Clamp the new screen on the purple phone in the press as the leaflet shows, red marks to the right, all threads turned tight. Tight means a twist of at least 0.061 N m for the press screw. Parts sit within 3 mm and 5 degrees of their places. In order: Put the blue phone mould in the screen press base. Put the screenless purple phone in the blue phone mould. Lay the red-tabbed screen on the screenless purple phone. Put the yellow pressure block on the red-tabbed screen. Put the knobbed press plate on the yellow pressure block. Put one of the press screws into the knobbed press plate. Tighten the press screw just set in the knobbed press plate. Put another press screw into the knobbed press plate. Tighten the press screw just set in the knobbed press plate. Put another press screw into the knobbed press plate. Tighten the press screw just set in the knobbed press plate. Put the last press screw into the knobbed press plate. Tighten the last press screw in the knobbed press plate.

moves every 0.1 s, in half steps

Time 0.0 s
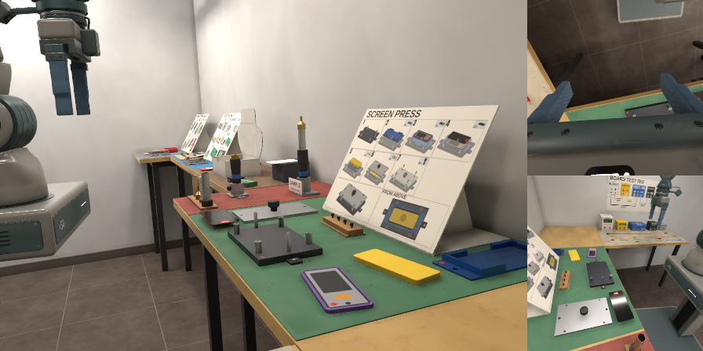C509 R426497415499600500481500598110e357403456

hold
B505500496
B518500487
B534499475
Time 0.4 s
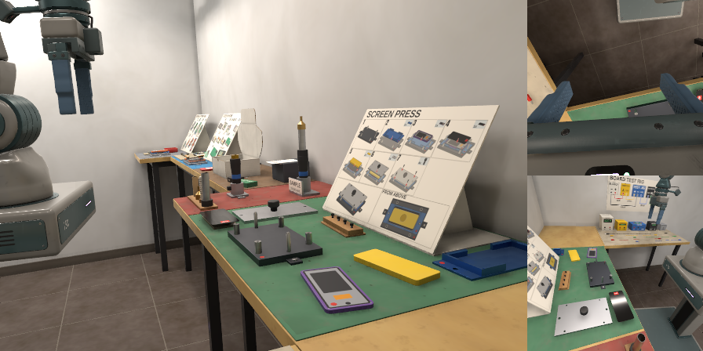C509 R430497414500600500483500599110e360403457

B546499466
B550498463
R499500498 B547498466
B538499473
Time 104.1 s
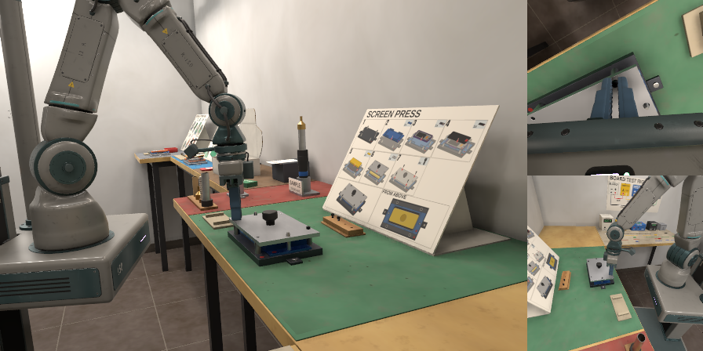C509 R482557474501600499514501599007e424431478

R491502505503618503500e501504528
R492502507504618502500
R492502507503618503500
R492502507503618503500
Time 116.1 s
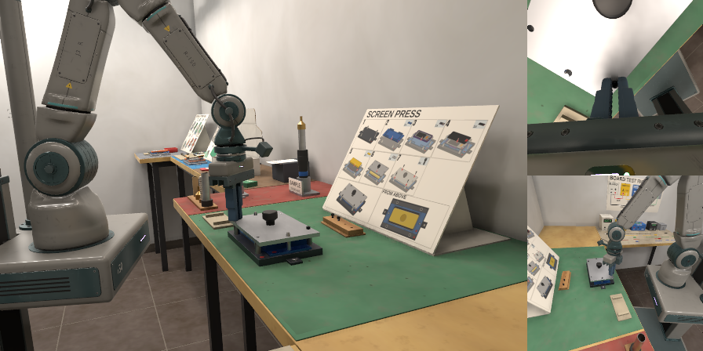C509 R481558474500600500445499416007e426430468

R500500500500608500500
R500500500500614500500
R498500501500616500500e497500521
R497500500500618500500
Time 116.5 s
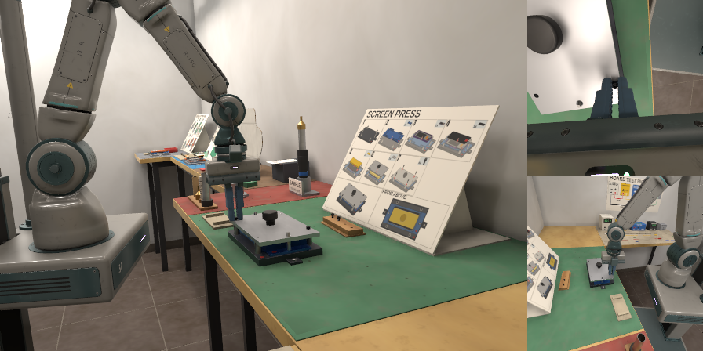C509 R481558474500600499401500485007e425430471

R497500500500616500500
R497500500500616500500
R497500500500616500500
R496500501501616502500
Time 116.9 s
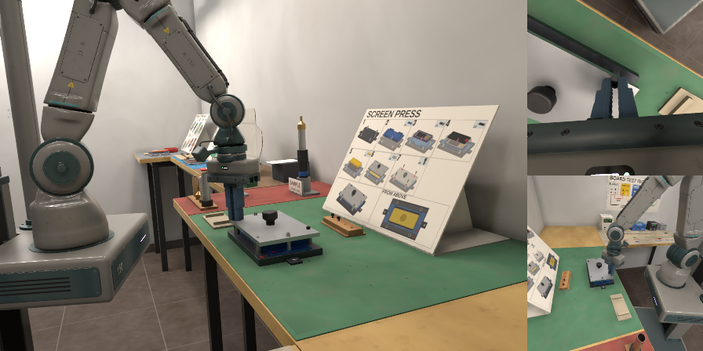C509 R481558474501600499426501567007e425431474

R494500500501616502500
R494500500501616502500
R494500500501616502500e497502524
R494500502501616502500
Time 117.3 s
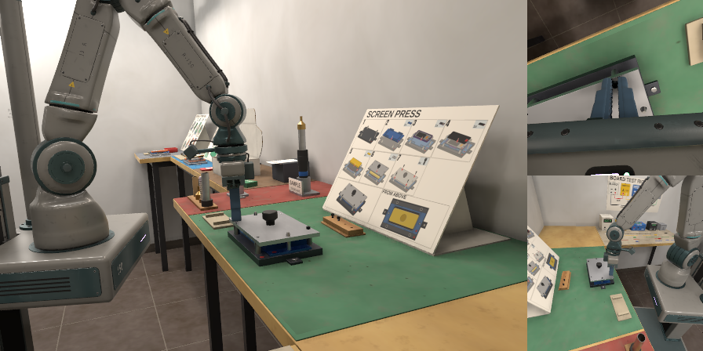C509 R481558474501600499504501600007e425431478

R494500502501616502500
R494500502501616502500
R494500502501616502500
R494500502501616502500
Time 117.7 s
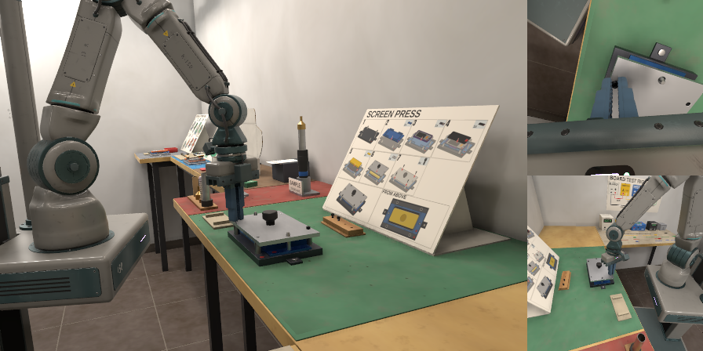C509 R481558474500600499572501569007e424432483

R495500504501616502500
R495500504501616502500e497508537
R495500504502616499500
R495500504502616499500
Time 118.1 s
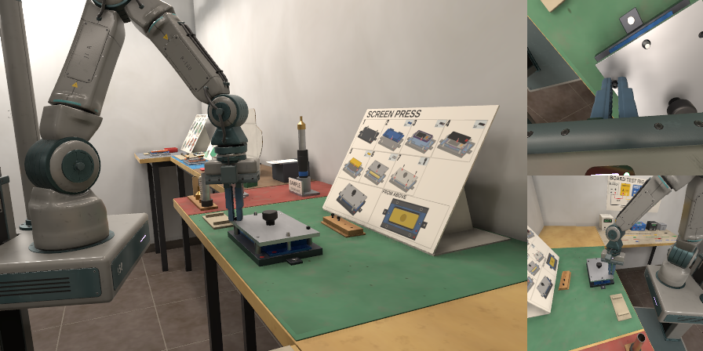C509 R481558474500600499597499478007e424433490

R495500504503612500500
R495500504501600502500
R497500503501582502500e501516544
R497500503501548502500
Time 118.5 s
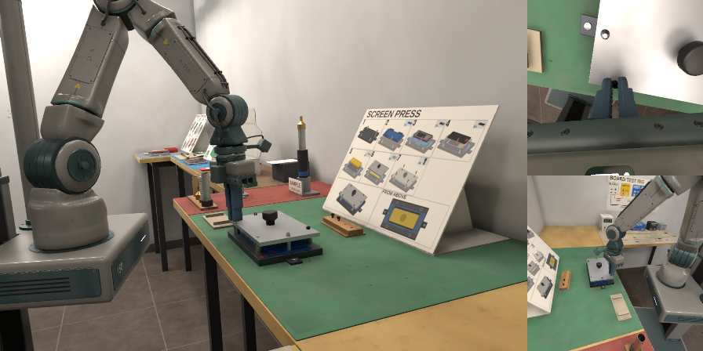C509 R481558474500600499556499417007e423436499

R497500503500518500500
hold
hold
R500500500500500500500
hold
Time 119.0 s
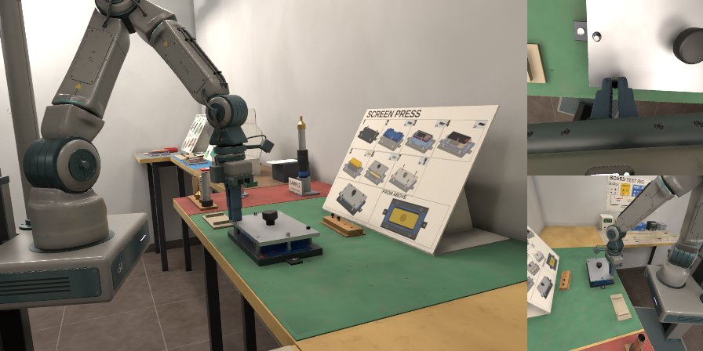C509 R481558474501600499548498412007e423437501

hold
hold
R498500501501462502510
R497500503500426503507
R497500503500404503500
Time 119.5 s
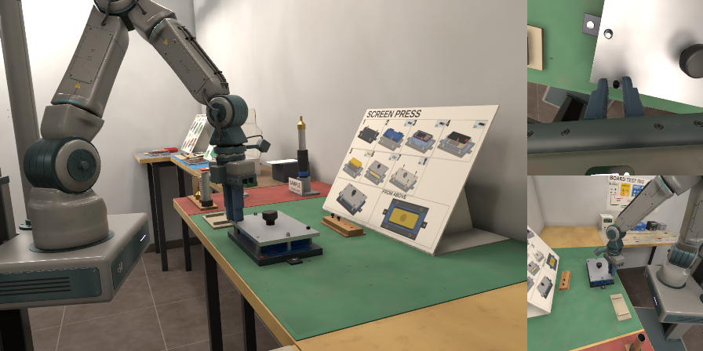C509 R480558474500600499570499429014e424435497

R501500502500392500500
R502500499500386500500
R500498500500384500500
R500498500500384500500
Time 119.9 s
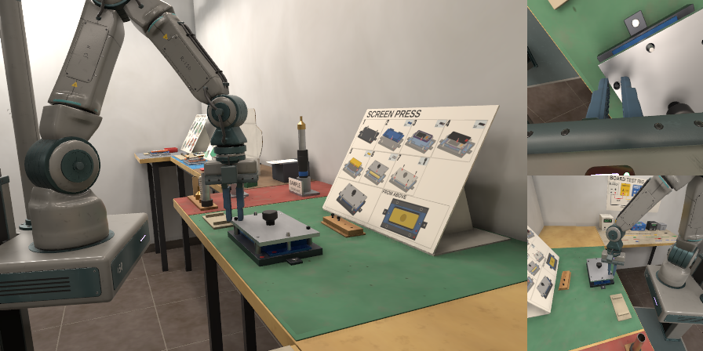C509 R481558474500600499600500505014e424433488

R500500500500384500500
R500500500500384500500
R500500500500384500500
R500498500498384501500
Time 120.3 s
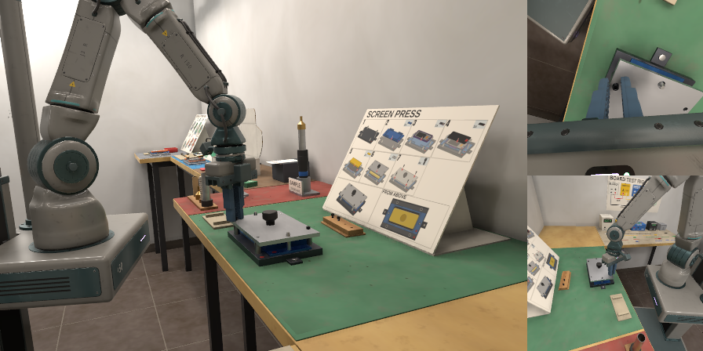C509 R481558474501600499560500580014e424431481

R500500500498384501500
R500500500500384500500
R502500499500384500500
R500498500498384501500
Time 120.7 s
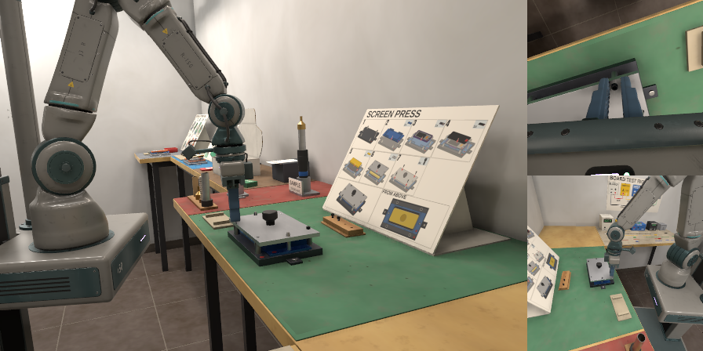C509 R481558474500600499476501597014e425431476

R500498500498384501500
R500500500500384500500e502500490
R500500500500386500500
R500500500498384501500
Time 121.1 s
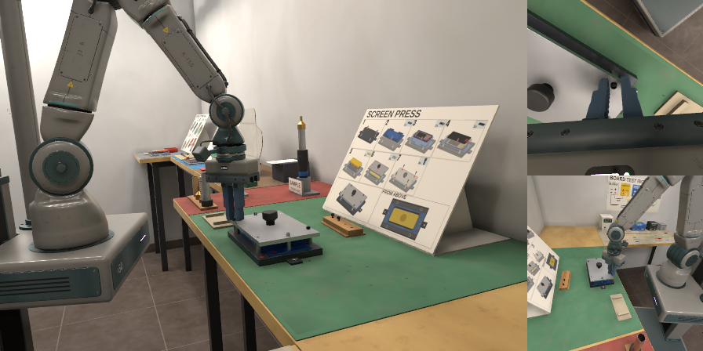C509 R481558474500600499410500544014e425430473

R502500499498384501500
R502500499500384500500
R500500500500384500500
R500500500500384500500
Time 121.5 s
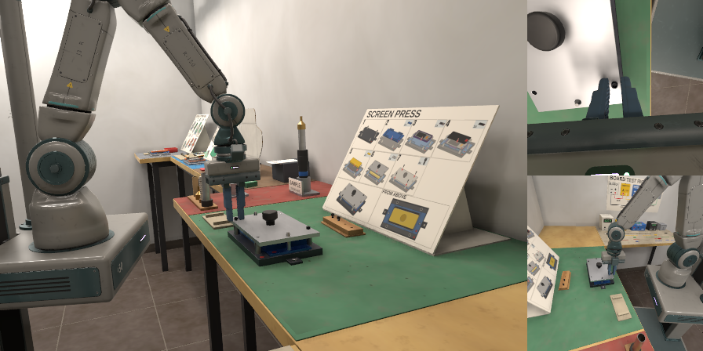C509 R481558474500600499409500459014e425430470

R500500500500388500500
R500498500500400500500
R500498500500416500500
R500500500500450500500
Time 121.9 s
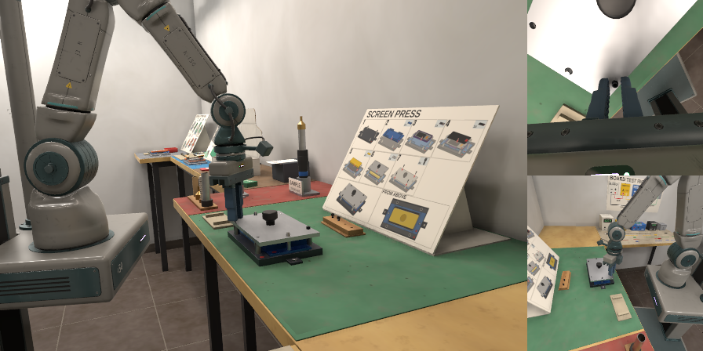C509 R481557474500600499455499411014e426430467

hold
R500500500
hold
R500500500500506500486
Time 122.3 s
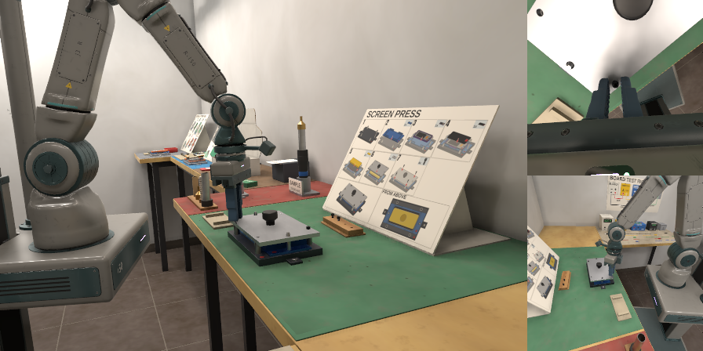C509 R481557474500600499468499405014e426430467

R500500500500534500500
R500500500500568500500
R500500500500594500500
R500500500500608500500
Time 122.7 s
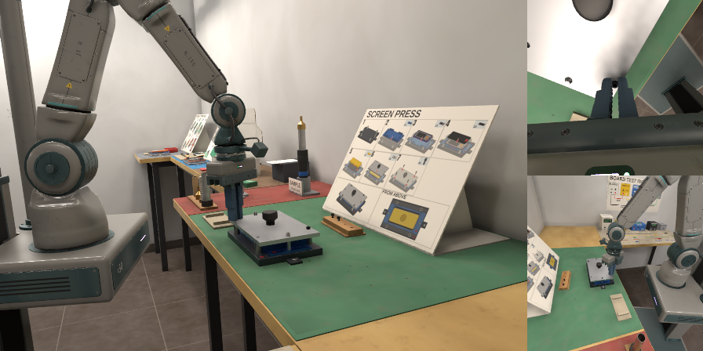C509 R481557474500600499438499422007e426430468

R500500500500614500500e497500521
R500500500500616500500
R499500498500616500500
R499500498502616499500
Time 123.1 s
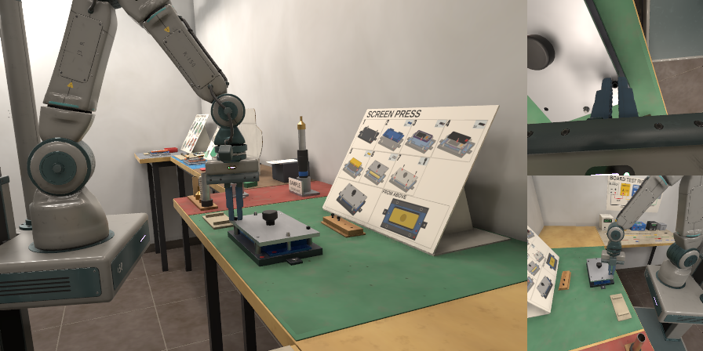C509 R481558474500600499400500507007e425430472

R497500500500616500500
R497500500500616500500
R497500500500616500500
R497500500501616502500
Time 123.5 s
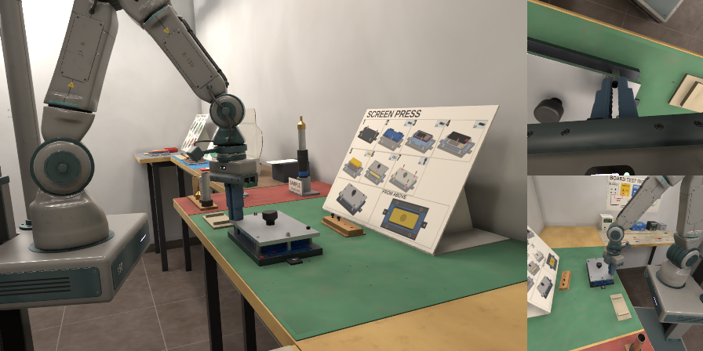C509 R481558474501600499442501581007e425431475

R497500500501616502500
R496500501500616500500e497502524
R496500501500616500500
R496500501501616502500
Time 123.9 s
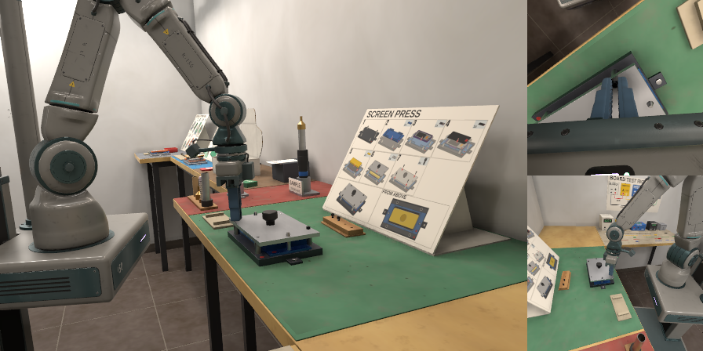C509 R481558474501600499526501597007e424431479

R496500501503616500500
R496500501503616500500
R496500501501616502500e498506531
R496500501501616502500
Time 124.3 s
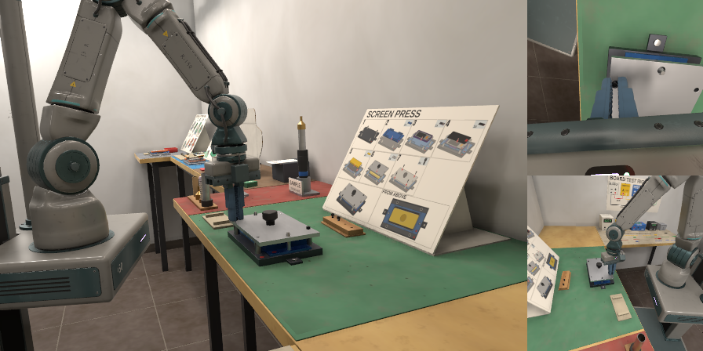C509 R481557474500600499591500542007e424432484

R496502501500616500500
R497502503500616500500
R497502503500616500500
R497502503501614502500
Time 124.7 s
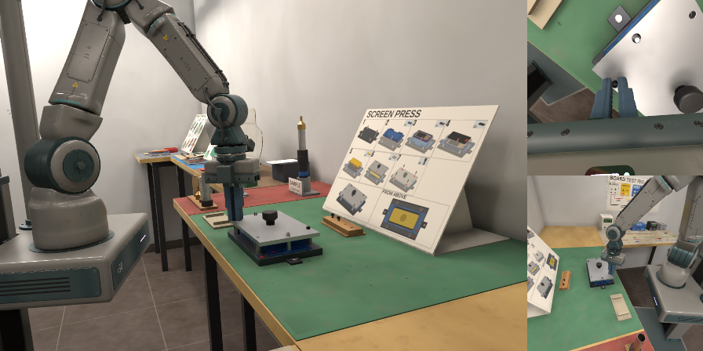C509 R481557474500600499590499457007e424434492

R497502503501602502500e499516545
R497502503500582500500
R498502501500548500500
hold
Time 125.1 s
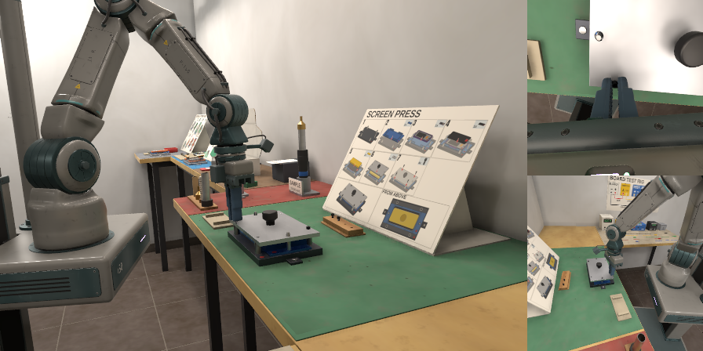C509 R481557474500600499550499413007e423436499

hold
R498502501500466500510
R498502501500428500507
R499500498500404500500
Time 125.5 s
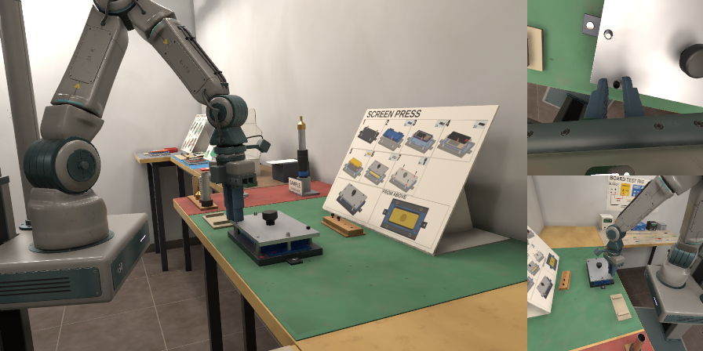C509 R481558474500600499570499428017e423435496

R499498498500390500500
R500498500500384500500
R501500502498384501500
R501500502498384501500
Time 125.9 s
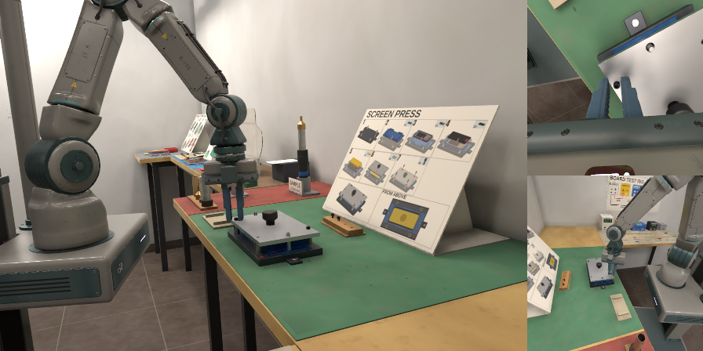C509 R481558474500600499600500505014e424432487

R500500500500384500500
R499498498500384500500
R500498500498386501500
R500500500498386501500
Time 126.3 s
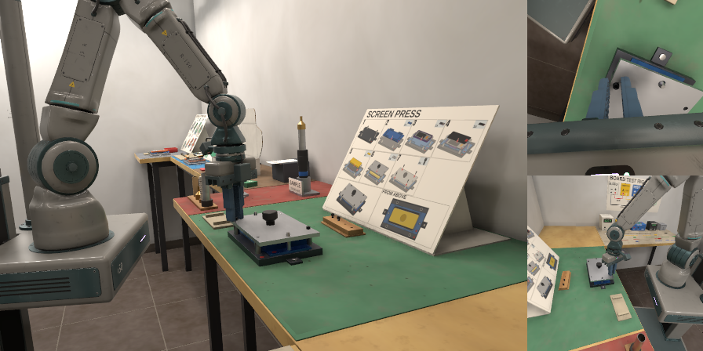C509 R481557474500600499568500573014e424431481

R502500499501384502500
R502500499501384502500
R500500500500384500500
R500500500499384498500
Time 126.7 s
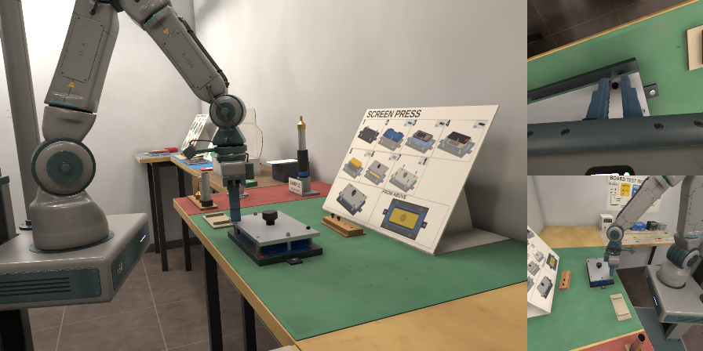C509 R481558474500600500477500597014e425431476

R500498500500384500500e501498492
R500500500498384501500
R501500502498384501500
R500500500500384500500
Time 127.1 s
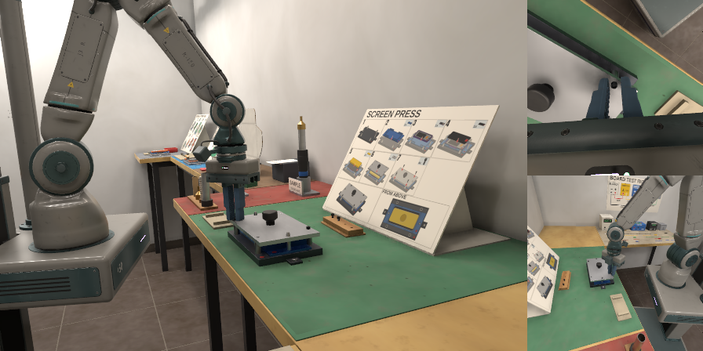C509 R481558474500600499410500544014e425430473

R499500498500384500500
R500500500500384500500
R502500499500384500500
R502498499500384500500
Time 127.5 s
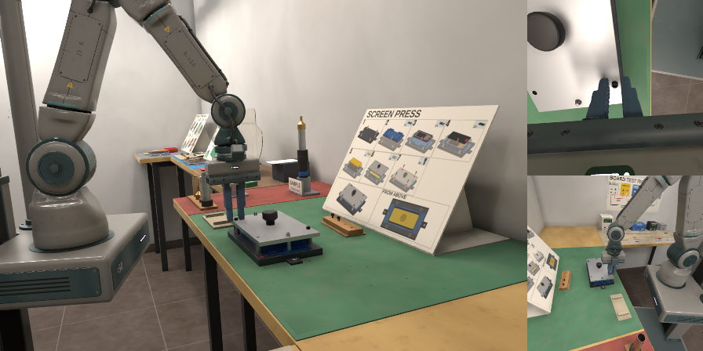C509 R481558474500600499409500459014e426430470

R500498500500388500500
R500500500500400500500
R500500500500418500500
R500500500500452500500
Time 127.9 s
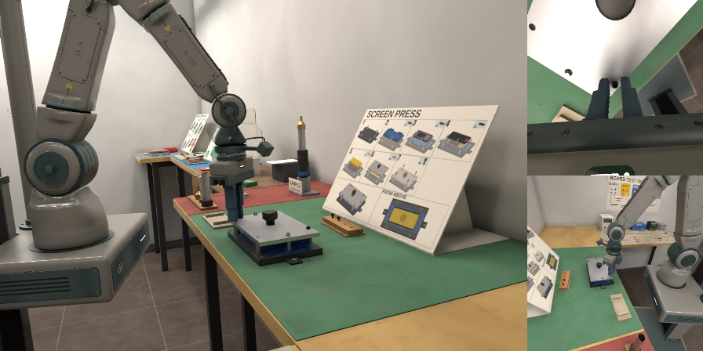C509 R481557474500600499461499408014e426430467

R500500500500484500500
hold
R500500500500500500500
R500500500500506500486
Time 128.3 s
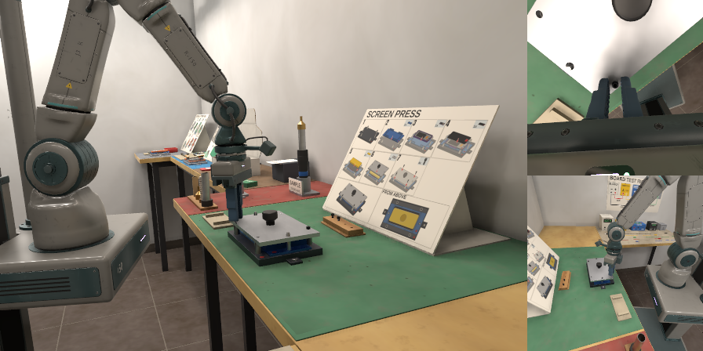C509 R481557474500600499468499405014e426430467

R500500500500534500500
R500500500500568500500
R500500500500594500500
R500500500500608500500
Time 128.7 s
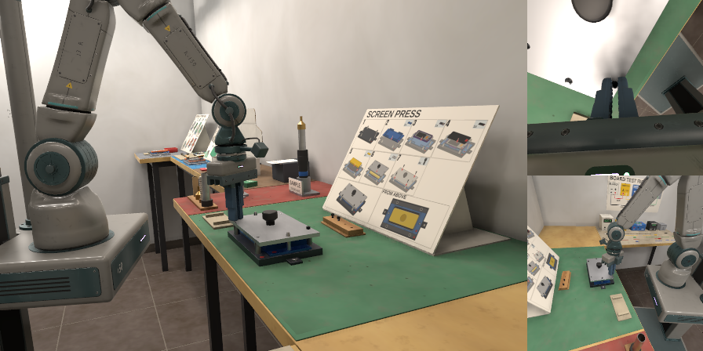C509 R481557474500600499437499422007e426430468

R500500500500614500500
R500500500500616500500e497500521
R500500500499616498500
R498500501499616498500
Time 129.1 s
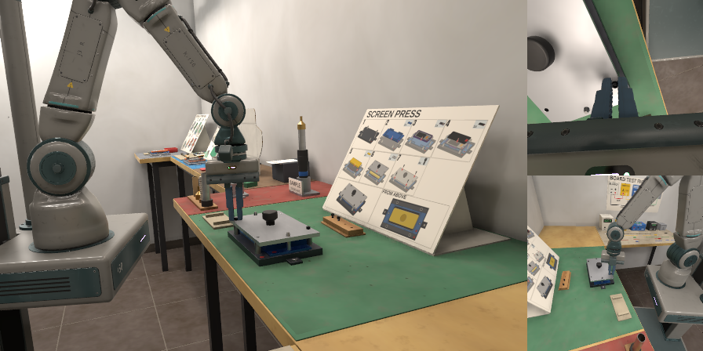C509 R481557474500600499400499497007e425430472

R497500500502616499500
R497500500502616499500
R497500500500616500500
R497500500501616502500
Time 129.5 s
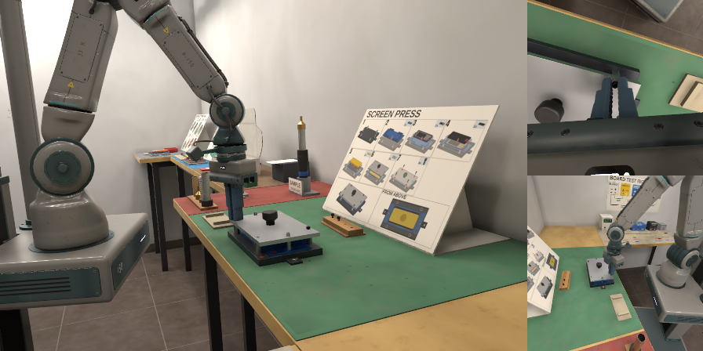C509 R481557474501600499434501575007e425431475

R497500500501616502500
R497500500501616502500
R497500500500616500500e498502525
R497500500500616500500
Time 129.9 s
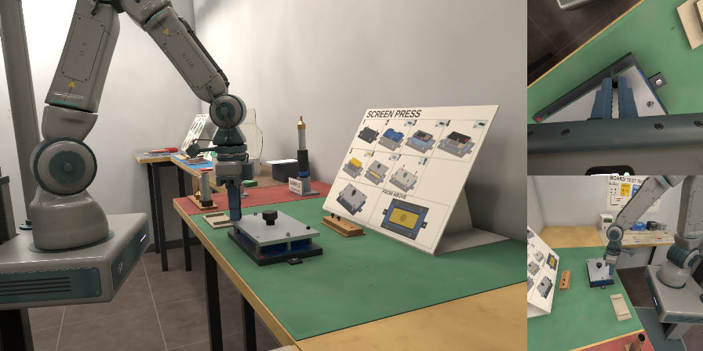C509 R481557474500600499526501597007e425431479

R497500500500616500500
R497500500503616500500
R497500500502616499500
R496500501500616500500e498508534
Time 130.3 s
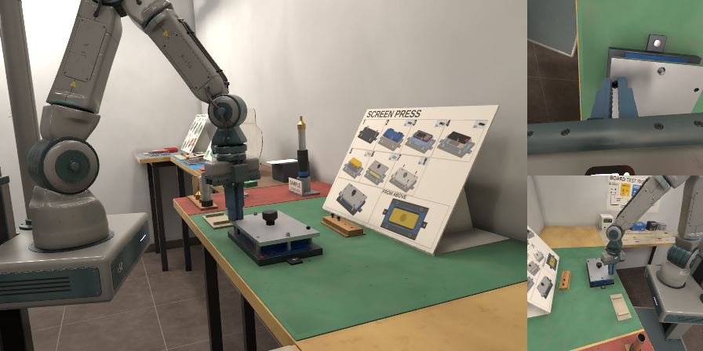C509 R481557474500600499591500542007e424432484

R496502501501616502500
R496502501501616502500
R496502501501616502500
R497502500500612500500
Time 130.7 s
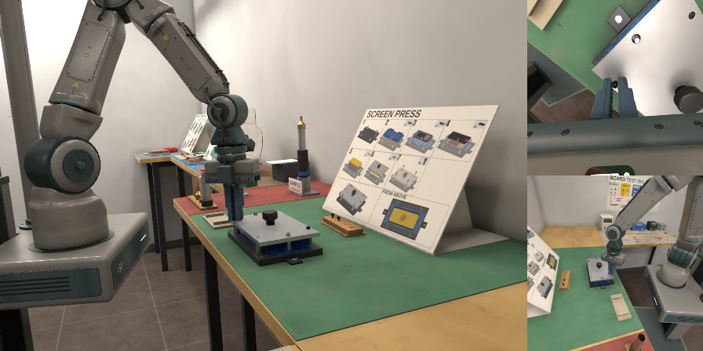C509 R481557474500600499590499457007e424434492

R497502500500600500500
R497502500500582500500
R497502500501548502500
R497502500501518502500
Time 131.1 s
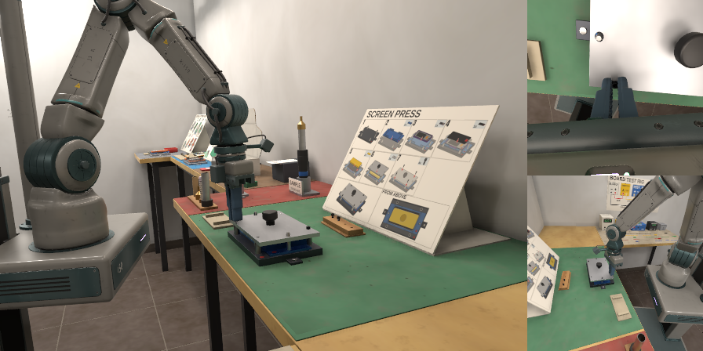C509 R481557474501600499550499414007e424436498

hold
hold
R497502500498464501510
R497502500498428501507
